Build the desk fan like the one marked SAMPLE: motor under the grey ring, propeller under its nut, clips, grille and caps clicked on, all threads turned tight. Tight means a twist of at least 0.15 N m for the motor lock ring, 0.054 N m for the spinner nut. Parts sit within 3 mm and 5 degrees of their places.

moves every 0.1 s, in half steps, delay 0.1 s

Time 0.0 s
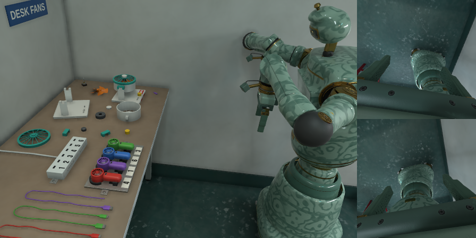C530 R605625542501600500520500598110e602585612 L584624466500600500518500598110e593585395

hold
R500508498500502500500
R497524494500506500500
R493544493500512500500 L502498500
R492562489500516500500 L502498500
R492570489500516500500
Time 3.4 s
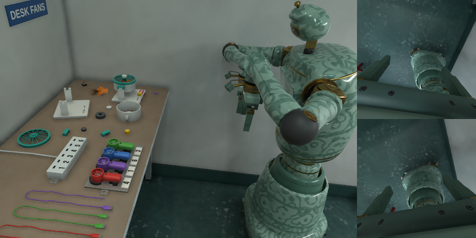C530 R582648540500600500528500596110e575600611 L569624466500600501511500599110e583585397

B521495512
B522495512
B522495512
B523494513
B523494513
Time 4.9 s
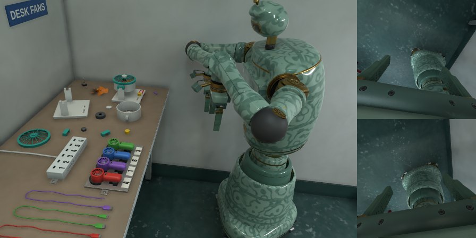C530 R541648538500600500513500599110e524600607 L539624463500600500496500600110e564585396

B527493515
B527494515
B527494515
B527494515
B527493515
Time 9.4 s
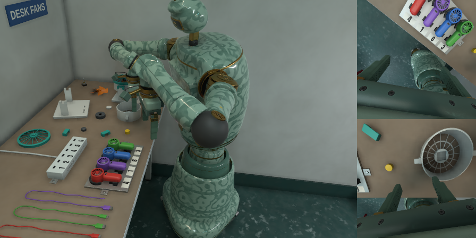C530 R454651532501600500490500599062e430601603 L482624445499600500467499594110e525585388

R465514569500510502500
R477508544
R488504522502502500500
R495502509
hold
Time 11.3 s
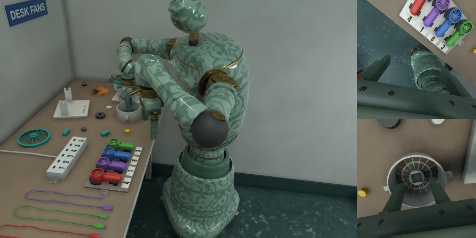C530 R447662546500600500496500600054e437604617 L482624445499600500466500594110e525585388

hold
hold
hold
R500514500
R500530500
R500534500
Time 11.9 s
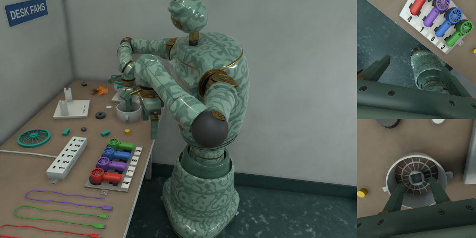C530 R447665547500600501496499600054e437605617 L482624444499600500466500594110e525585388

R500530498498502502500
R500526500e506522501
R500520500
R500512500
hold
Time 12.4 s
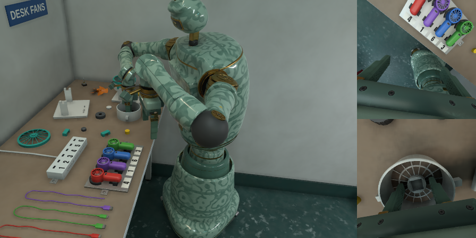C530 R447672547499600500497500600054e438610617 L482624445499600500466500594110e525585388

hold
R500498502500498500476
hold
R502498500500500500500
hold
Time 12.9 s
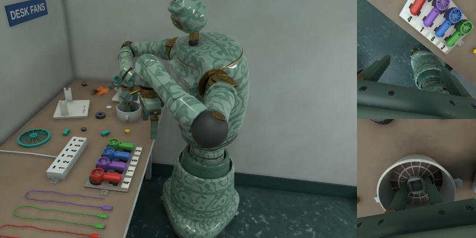C530 R447672547500600500496500600037e438610617 L482624445499600500466500594110e525585388

hold
R500500500500500500492
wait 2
R500476502500502500500
R494450503500506500500
R478436502500526500500
R458434501500548500500
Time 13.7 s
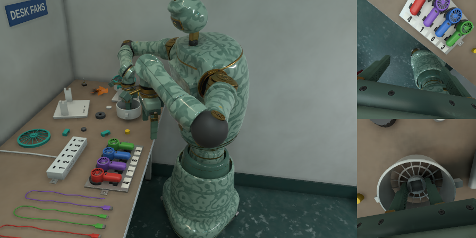C530 R446665547499600500500500600037e437606618 L482624445499600500466500594110e525585388

R439438500500566500500
R431450502500576500500
R427458502500580500500
R425464503500580500500
R427470500500580500500
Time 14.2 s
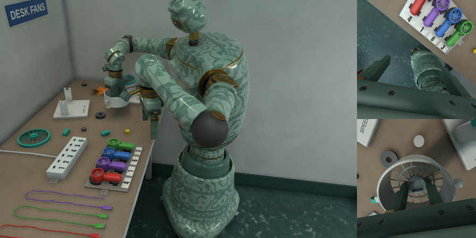C530 R429651547500600500561500579037e436601618 L482624445499600500467500594110e525585388

R427472500500582502500
R427476500500580502500
R427478502500580502500
R427480502500580502500
R425482501498580502500
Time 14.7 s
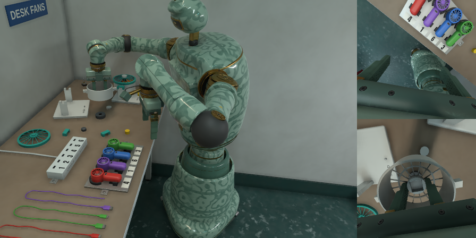C530 R409645547500600500599500515037e434600613 L482624445499600500466500594110e525585388

R427484500498580502500
R427486502500580500500e486506466
R427490502500580500500
R427492500500580502500
R427494500500580502500e485488460
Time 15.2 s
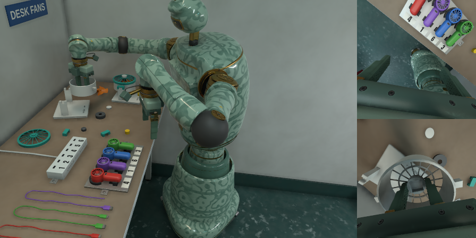C530 R389641548501600500582499443037e430600603 L482624445499600500467500594110e525584388

R427498500500580502500e484488456
R431504502500574502500e486488456
R440512502500564502500e488492455
R456518502501548504500
R474522500501528504500
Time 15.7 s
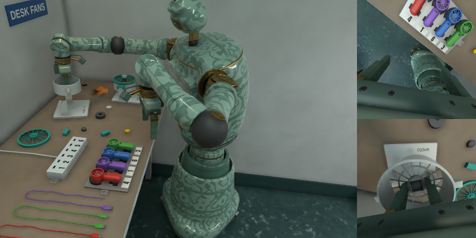C530 R372642548501600500533499406037e427597593 L482624444499600500467500594110e525585388

R488514500500512502500
hold
hold
hold
R498506511498500498500
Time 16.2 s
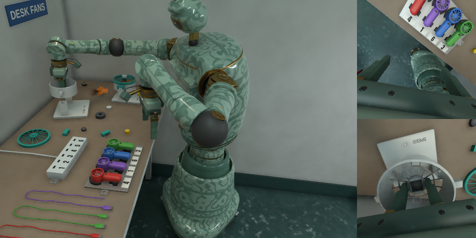C530 R369645548500600500520500402037e426599590 L482624445499600500467500594110e525585388

R497512517497502496500
R496516515495502497500
R499518504495502497500
R502520500496500499500
R502522500
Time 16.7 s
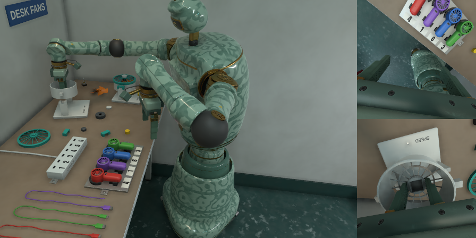C530 R368649551503600497519496402037e427602591 L482624445499600500466500594110e525585388

R502520500498500500500
R502516500
R500510502
R499504506
R499502506504500501500
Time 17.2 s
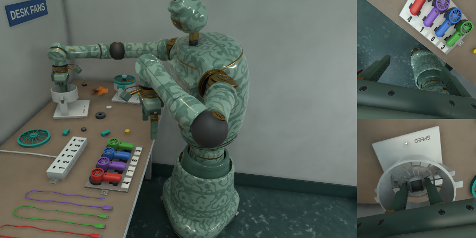C530 R368654551502600496519495402037e427604592 L482624444499600500466500594110e525585388

R501502504509500503500
R500502502
R502502500504500501500
R502504500502500500500
R502504500
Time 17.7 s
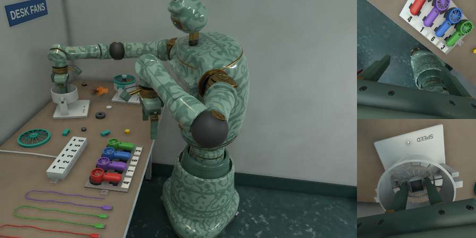C530 R368655551501600500519500402037e427604591 L482624445499600500466500594110e525585388

R502506500
R502506500
R500508500
R500512500
hold
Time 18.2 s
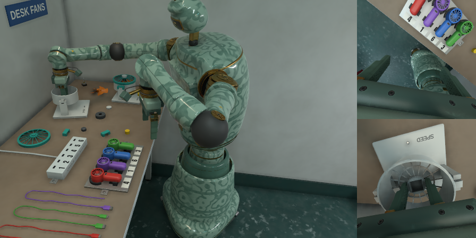C530 R368657551502600501519500402037e427605590 L482624445499600500467500594110e525585388

R502502500
hold
hold
R502502500500500500517
hold
hold
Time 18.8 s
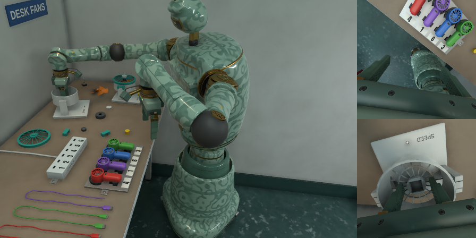C530 R368658551501600501519501402054e427605590 L482624444499600500466500594110e525585388

hold
R500488502
R500466502
R500438502
R501412504500498500500
R501418530500490500497
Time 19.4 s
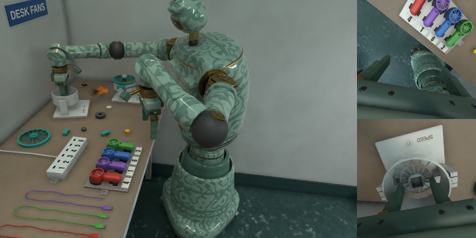C530 R368649551501600501519500402054e427599591 L482624444499600500466500594110e525585388

R500446573500478500500
R498480606500470500500
R496500618500466500497
R498512616500466500495
R497520614500466500500
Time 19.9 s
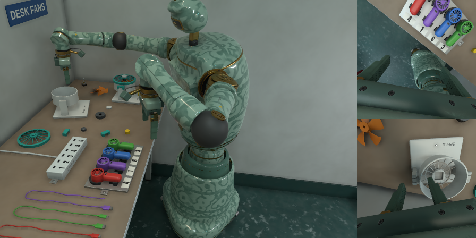C530 R367641574501600501542500409046e431594608 L482624445499600500467500594110e525585388

R498524616500466500497
R496528616500466500500
R497530612500468500500
R497534612500468502500
R498534606500468502495
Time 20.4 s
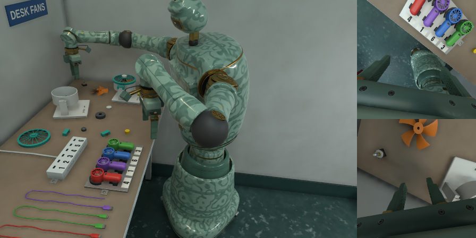C530 R366648605501600500568500426043e437596619 L482624444499600500466499594110e525585388

R498534596500472500500
R499534577500478500500
R499530551500484502500
R499520529500490502500
R500508512
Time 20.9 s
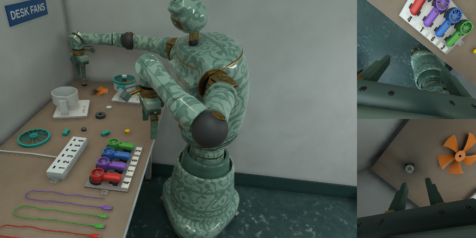C530 R366657625500600500582500442038e438599620 L482624445499600500466500594110e525585388

hold
hold
hold
R502514510
R503530520
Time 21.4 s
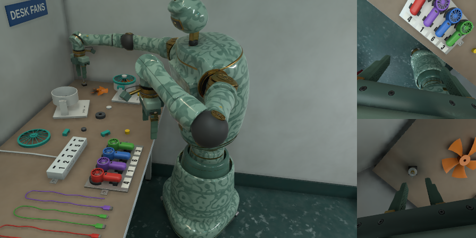C530 R366658626500600500582500443038e438599620 L482624444499600500467500594110e525585388

R503536520
R502532514
R501528506
R500526502
R500524500
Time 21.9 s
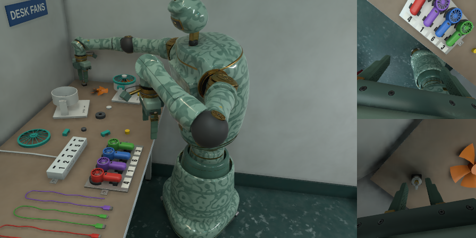C530 R366667630500600500582500443038e437603618 L482624445499600500466500594110e525585388

R502522500
R502512500
hold
R500498500
R500498500500500500476
hold
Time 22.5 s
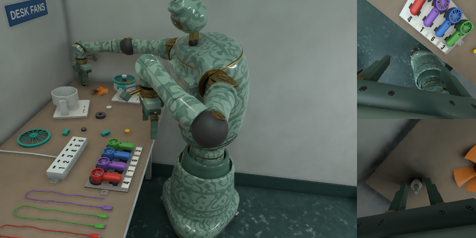C530 R366670630500600500582500443038e437605617 L482624445499600500466500594110e525585388

hold
hold
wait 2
R502478502500500500490
R502450502
R502420502
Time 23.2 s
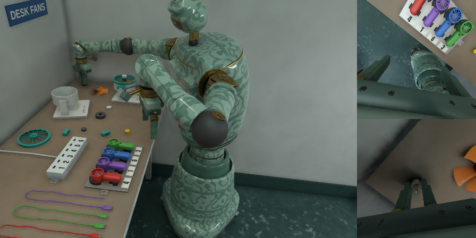C530 R366667630500600500582500443022e437602619 L482624445500600500466500594110e525585388

R502400500500498500500
R502386500502496500500
R504380497502494500500
R505380495500490498500
R507380495500484498500
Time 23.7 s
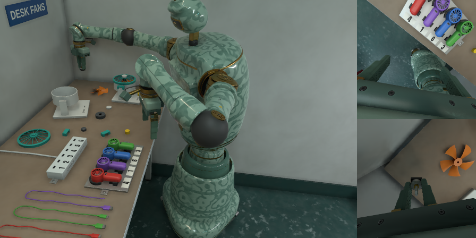C530 R367640629499600500584501446022e438588621 L482624445499600500466500594110e525585388

R509378490502476500500
R512382486502470500500
R515396483500462500500
R517420481500458500500
R515448481502460498500
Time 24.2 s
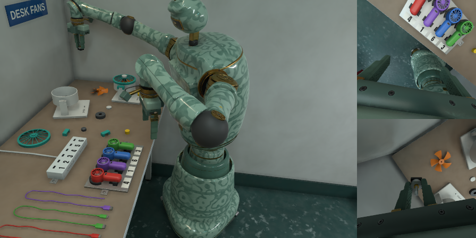C530 R369610626499600500595501470022e439573618 L482624444499600500467500594110e525585388

R512474486502468498500
R507490493500482500500
hold
hold
hold
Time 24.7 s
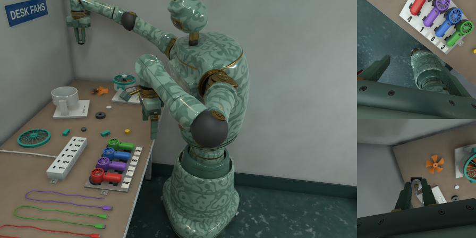C530 R371605623500600500599500489022e440571618 L482624445499600500467500594110e525585388

hold
hold
B501502500
B504508501
B508516501
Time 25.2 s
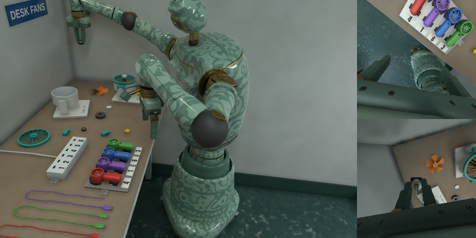C530 R371606622500600500599500489022e440571617 L482624444499600500466500594110e525585387

B511525502
B515533502
B518539503
B520544503
B521548503
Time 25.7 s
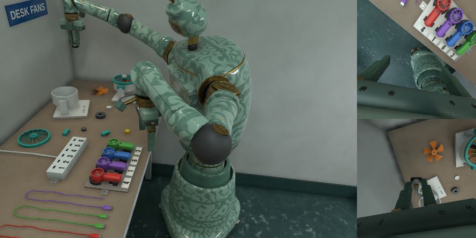C530 R368606600500600500599500490022e437571596 L481624423499600500466500594110e525585367

B522548503
B522548504
B521546504
B519544503
B517538502
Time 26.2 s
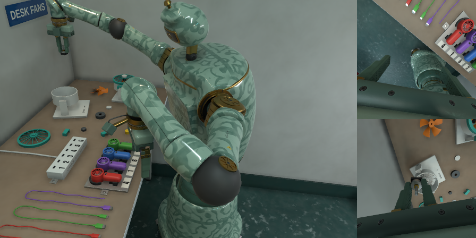C530 R365605573500600500600500491022e434571572 L480624397499600500464500593110e524585344

B514532502
B511524502
R500500502 B507515502
hold
hold
